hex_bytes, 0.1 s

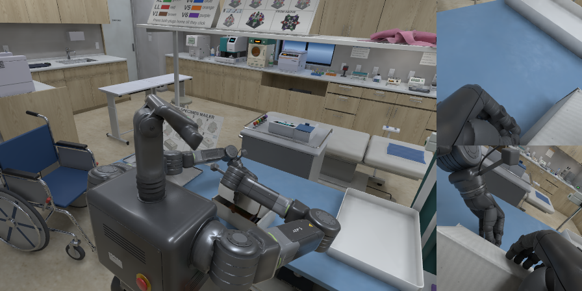R 131 655 853, 2 97 23, 64 -19 74, 71, tips 15 2 124, 21 87 125, 4 88 125, -12 87 122, -27 85 109. L 189 733 960, 7 66 -75, -88 -31 -36, 0, tips 15 -41 124, 21 -51 126, 4 -49 125, -13 -51 122, -28 -53 109. Base. Camera 788, 2 45 89, 100 -4 0

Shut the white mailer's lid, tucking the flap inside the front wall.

7F77C983079D8047F34AC8028478068017E48008007F27FF800800800800800800800800800800800800FFF800800800800800800800800800800800800800800800800800800
